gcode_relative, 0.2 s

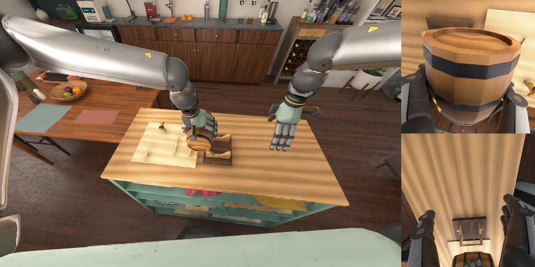R 479 -323 174, 0 0 -100, -99 17 0, 126, tips 0 -75 145, 23 74 147, 0 74 147, -23 74 147. L 530 -28 143, 22 -22 -95, 16 97 -18, 113, tips 0 66 147, 23 -64 148, 0 -65 147, -23 -64 148. Base. Camera 132 -6 607, 63 -4 -77, -6 -100 0

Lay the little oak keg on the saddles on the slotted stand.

T2 G91 G1 X-3.4 Y-22.5 Z3.2 A-7.8 B1.3 C-0.5 S98.2
